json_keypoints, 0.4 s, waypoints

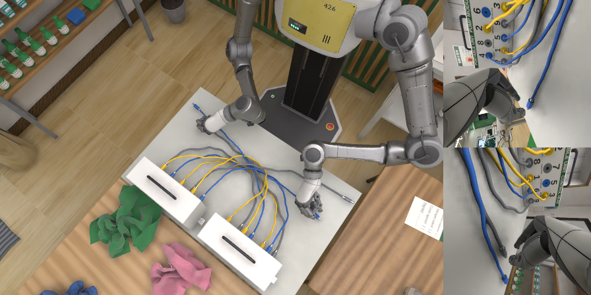R 473 -235 41, -12 -74 -67, 99 -17 0, 9, tips 16 33 135, 16 69 136, 7 47 80, -11 44 71. L 553 320 41, 17 72 -67, -97 23 0, 9, tips 16 -32 134, 16 -69 136, 7 -46 80, -11 -44 71. Base. Camera 852 227 1252, -25 -26 -93, -56 83 -8
{"right": {"points": [487.3, -146.5, 121.3, 458.5, -232.5, 41.3, 487.1, -237.3, 41.5], "thumb": [15.6, 32.8, 134.5], "index": [16.4, 69.1, 135.8], "middle": [6.7, 47.1, 80.1], "ring": [-10.6, 43.5, 71.1]}, "left": {"points": [532.2, 233.9, 121.6, 538.8, 323.8, 41.1, 567.0, 317.1, 41.1], "thumb": [15.5, -32.3, 134.5], "index": [16.3, -68.6, 135.7], "middle": [7.2, -46.4, 79.5], "ring": [-10.7, -43.6, 71.2]}, "base": [0.0, 0.0, 0.000]}

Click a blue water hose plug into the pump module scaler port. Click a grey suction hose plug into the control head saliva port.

{"right": {"points": [487.8, -137.3, 84.1, 458.6, -231.8, 14.7, 486.9, -236.2, 14.7], "thumb": [15.3, 33.0, 134.5], "index": [16.4, 69.3, 136.1], "middle": [6.6, 46.4, 80.0], "ring": [-10.8, 43.0, 70.7]}, "left": {"points": [526.9, 225.2, 84.1, 536.6, 323.8, 14.8, 565.0, 316.8, 14.9], "thumb": [15.4, -32.9, 134.5], "index": [16.2, -68.4, 135.6], "middle": [7.1, -46.5, 79.2], "ring": [-10.8, -43.6, 71.3]}, "base": [0.1, 0.0, 0.000]}
